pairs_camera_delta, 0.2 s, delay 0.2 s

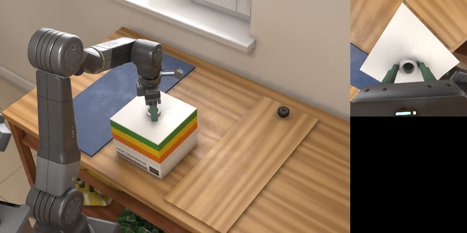R -70 -19 1747, 4 73 68, 13 67 -73, 60. Base. Camera 1352, -4 -73 -68

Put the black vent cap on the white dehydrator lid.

position x=+18 y=-30 z=-20 rotation rx=+0.2 ry=+0.3 rz=-1.1 | base forward=+0 left=+0 turn_left=+0.0
